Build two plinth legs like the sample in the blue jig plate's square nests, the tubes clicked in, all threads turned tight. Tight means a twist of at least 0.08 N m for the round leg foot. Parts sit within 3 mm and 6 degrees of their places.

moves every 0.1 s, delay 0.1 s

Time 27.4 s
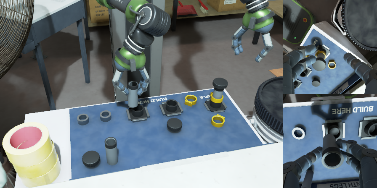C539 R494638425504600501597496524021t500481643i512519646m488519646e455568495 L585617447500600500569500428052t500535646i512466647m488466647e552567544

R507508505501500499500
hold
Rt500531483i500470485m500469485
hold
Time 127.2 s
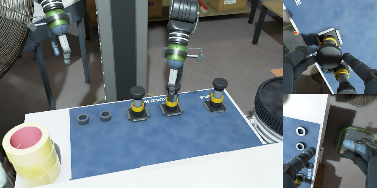C539 R435618444500600500450500587052t500465645i512533646m488534647e431565546 L524638432500600500476500403044t500531645i512470646m488470647e536565533

Lt500499500i500505500m500501500
Lt500497499i500502500m500503499
Lt500492498i500505499m500507498
L500500501t500488497i500507498m500509498
R500499501
Lt500489497i500508498m500510498
L500500501499501500500
L500501502500510500500
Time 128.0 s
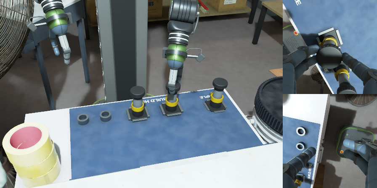C539 R435618444500600500450500587052t500465645i512533646m488534647e431565546 L524638432500600500475500403040t500529645i512472646m488471647e536565533

L500501502500522500500
L500501502500538500500
L500501501500550501500
L500501501500560501500
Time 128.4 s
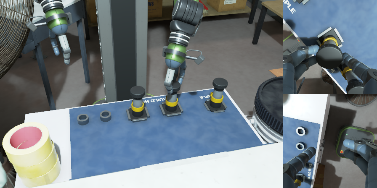C539 R435618444500600500450500587052t500465645i512533646m488534647e431565546 L524638432501600500443501418040t500529645i512473646m488472647e537564531

L500501501500565501500
L500501501500568501500
L500501502500569501500
L500500502500569501500
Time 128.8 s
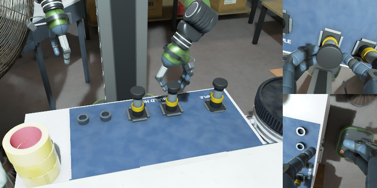C539 R435618444500600500450500587052t500465645i512533646m488534647e431565546 L524639432501600500402501481040t500529645i512473646m488472647e539561519

L501500502501569501500
L501501502501569500500
L501501502501569500500
L501501502501569500500
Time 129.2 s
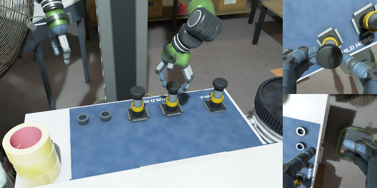C539 R435618444500600500450500587052t500465645i512533646m488534647e431565546 L524639432500600499424501565040t500529645i512473646m488472647e538554504

L501500502501569500500
L501500502501569499500
L501500502501569499500
L502500502501569499500
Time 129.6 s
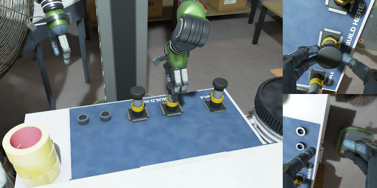C539 R435618444500600500450500587052t500465645i512533646m488534647e431565546 L524639432499600499484501599040t500529645i512473646m488472647e533546493

L502501502501569499500
L502501502500569499500
L501501502500569499500
L502501501500569499500
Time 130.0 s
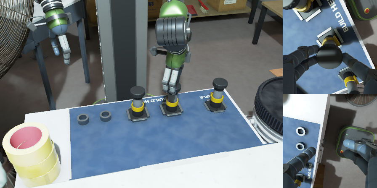C539 R435618444500600500450500587052t500465645i512533646m488534647e431565546 L524639432499600500560501580040t500529645i512473646m488472646e528548496

L502500501500569499500
L502500500499569499500
L501501501499570499500
L501501500499570499500
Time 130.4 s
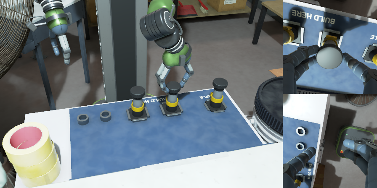C539 R435618444500600500450500587052t500465645i512533646m488534647e431565546 L524639432499600501599501513040t500529645i512473646m488472647e527556509

L501501501499570499500
L500500500498569499500
L500501501498569500500
L500501500498567500500
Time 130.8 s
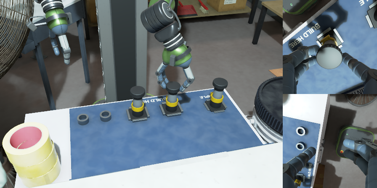C539 R435618444500600500450500587052t500465645i512533646m488534647e431565546 L524639432499600501578501437040t500529645i512473646m488472647e531562524

L500501501499566500500
L501500500498559500500
L500500500498549500500
L501500500498535500500
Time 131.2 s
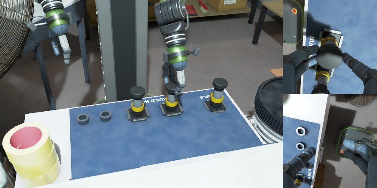C539 R435618444500600500450500587052t500465645i512533646m488534647e431565546 L524639432500600501519501402040t500529645i512473646m488472647e534565532

hold
hold
L500500500499502500500
hold
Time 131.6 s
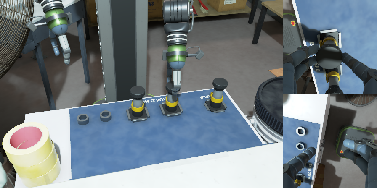C539 R435618444500600500450500587052t500465645i512533646m488534647e431565546 L524639432500600500502500400040t500529645i512473646m488472647e535565533

hold
Lt500492499i500506499m500507499
Lt500497500i500502500m500502500
L500499501t500501500i500499500m500499500
Lt500502500i500498500m500498500
Lt500503500i500497500m500497500
Lt500504500i500496500m500496500
Lt500505500i500494500m500495500
hold
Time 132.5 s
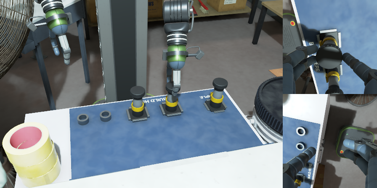C539 R435618444500600500450500587052t500465645i512533646m488534647e431565546 L524639432500600500502500400048t500533645i512468646m488468647e535565533

Lt500503500m500497500
hold
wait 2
L500500501500498500500
L500499501500490500500
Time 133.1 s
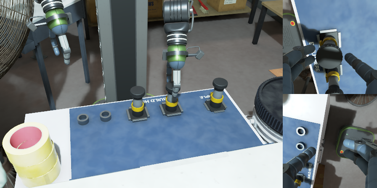C539 R435618444500600500450500587052t500465645i512533646m488534647e431565546 L524639432500600500503500400055t500537645i512465646m488464647e535565533

L500499501500478500500
L501499501500463500500
L500499501500450500500
L501499500500442500500
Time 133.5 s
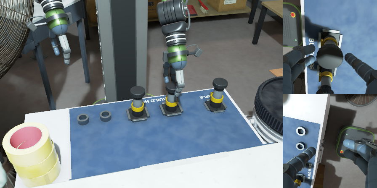C539 R435618444500600500450500587052t500465645i512533646m488534647e431565546 L525639432500600501545501411055t500537645i512465646m488464647e534564531

L500498500499439500500
L500498500499446500500
L500498500499456499500
L500499501500473499500
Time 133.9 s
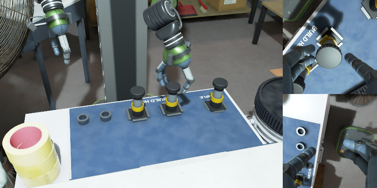C539 R435618444500600500450500587052t500465645i512533646m488534647e431565546 L525639432500600500585500448055t500537645i512465646m488464647e530562523

hold
L501499501500496500500
Lt500497500i500503500m500503500
L501500501t500495500i500505500m500505500
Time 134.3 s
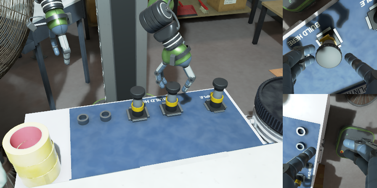C539 R435618444500600500450500587052t500465645i512533646m488534647e431565546 L525639432500600500591500459053t500536645i512466646m488465647e529561520

Lm500505500
L500501501t500495500i500505500m500505500
Lt500495500i500505500m500505500
Lt500495500i500505500m500505500
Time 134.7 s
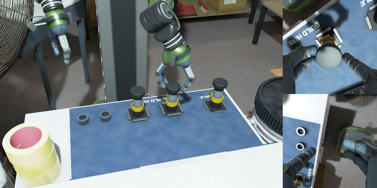C539 R435618444500600500450500587052t500465645i512533646m488534647e431565546 L525639432500600500591500458042t500530645i512471647m488470647e529561520

Lt500499500i500501500m500501500
Lt500496499i500503499m500504499
Lt500492498i500506499m500507498
Lt500489497i500508498m500509498
hold
Lt500489497i500508498m500509498
L500500501500501500500
L500500501500508500500t500490498
L500500501500518500500
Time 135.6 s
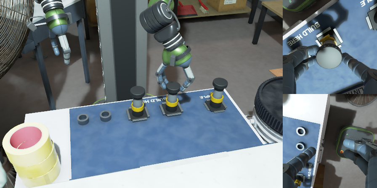C539 R435618444500600500450500587052t500465645i512533646m488534647e431565546 L525639432500600500591500458040t500529645i512472646m488471647e530561520

L500500501500532500500
L500500501500544500500
L500500501500552500500
L500500501499554500500
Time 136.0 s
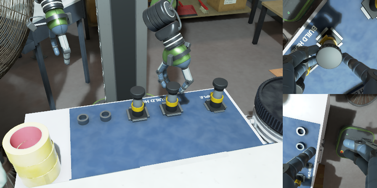C539 R435618444500600500450500587052t500465645i512533646m488534647e431565546 L524639432500600501568500427040t500529645i512472646m488471646e532563527

L501500501499548500500
L500500501499538500500
L500500501499524500500
hold
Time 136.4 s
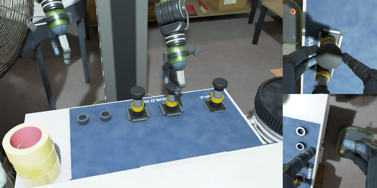C539 R435618444500600500450500587052t500465645i512533646m488534647e431565546 L524639432500600500522500402040t500529645i512472646m488472646e534565532

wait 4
Lt500491498i500507499m500506499
L501499501t500497500i500503500m500502500
Lt500501500i500499500m500499500
Lt500502500i500498500m500498500
Lt500503500i500497500m500497500
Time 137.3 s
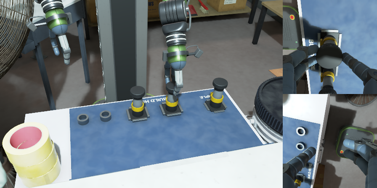C539 R435618444500600500450500587052t500465645i512533646m488534647e431565546 L525639432500600500516500401044t500531645i512470647m488470647e535565533

L500499501t500504500i500496500m500496500
Lt500506500i500494500m500494500
Li500494500
Li500496500m500496500
Lt500502500
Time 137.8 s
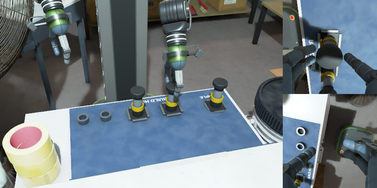C539 R435618444500600500450500587052t500465645i512533646m488534647e431565546 L525639432500600500516500401056t500537645i512464647m488464647e535565533

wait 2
L500498501
L500491501
L501482502
L508472508500496500500
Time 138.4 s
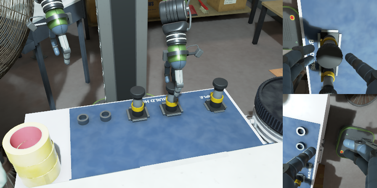C539 R435618444500600500450500587052t500465645i512533646m488534647e431565546 L524638432500600500516500401057t500538645i512464646m488463647e535565533

L517467517500490500500
L528469528500483500500
L537473537500478500500
L543478542501474500500
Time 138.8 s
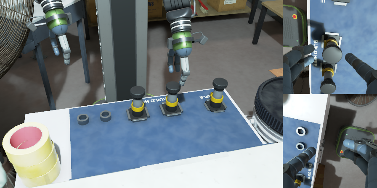C539 R435618444500600500450500587052t500465645i512533646m488534647e431565546 L531628437500600499528499404058t500538645i512463646m488463647e537566542

L544480544501473500500
L543481542501474500500
L540483540500476500500
L533486533500480499500
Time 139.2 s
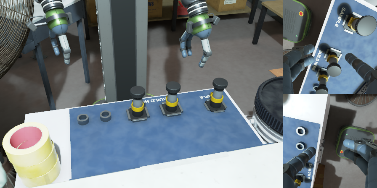C539 R435618444500600500450500587052t500465645i512533646m488534647e431565546 L547620453499600500558500419058t500538645i512463646m488463647e538567554

L525489525500485499500
L514493514501491499500
L507496507
hold
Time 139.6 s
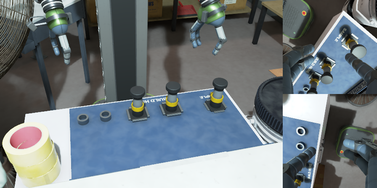C539 R435618444500600500450500587052t500465645i512533646m488534647e431565546 L553617460500600500569500428058t500538645i512463646m488463647e537567558

L500500501500500500500
hold
hold
hold
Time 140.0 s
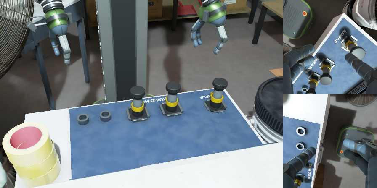C539 R435618444500600500450500587052t500465645i512533646m488534647e431565546 L554617460500600500569500428058t500538645i512463646m488463647e537567558

L500499501
hold
hold
hold
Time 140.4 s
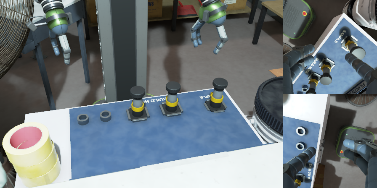C539 R435618444500600500450500587052t500465645i512533646m488534647e431565546 L554617460500600500569500428058t500538645i512463646m488463647e537567558

hold
hold
hold
hold
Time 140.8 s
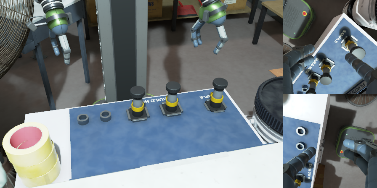C539 R435618444500600500450500587052t500465645i512533646m488534647e431565546 L554617460500600500569500428058t500538645i512463646m488463647e537567558

done
